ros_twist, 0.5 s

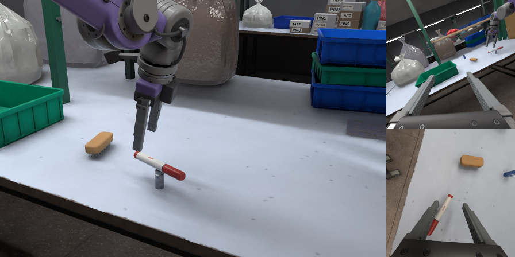R 356 -619 101, 32 10 -94, 79 -57 21, 60. L 395 24 218, 56 -83 -9, -81 -51 -29, 80. Camera -337 -491 389, 89 -29 -36, -31 -95 1

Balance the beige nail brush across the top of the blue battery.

right_twist: {linear: {x: 0.067, y: 0.033, z: -0.006}, angular: {x: -0.41, y: 0.01, z: 0.59}}
right_gripper: {position: 0.060}
left_twist: {linear: {x: 0.000, y: 0.000, z: 0.000}, angular: {x: 0.00, y: 0.00, z: 0.00}}
left_gripper: {position: 0.080}
